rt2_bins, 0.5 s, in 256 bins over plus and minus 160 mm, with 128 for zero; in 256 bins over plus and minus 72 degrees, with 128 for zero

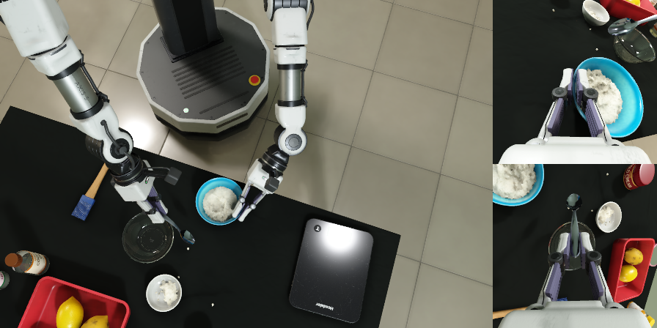R 692 -343 912, 52 5 -85, 74 -54 41, 12. L 751 -175 812, 41 -81 -41, -76 -56 33, 5. Camera 954 -241 1867, -28 12 -95, 44 90 -1

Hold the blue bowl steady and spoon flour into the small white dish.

0 93 170 114 169 146 131 255 128 128 128 128 128 128 255
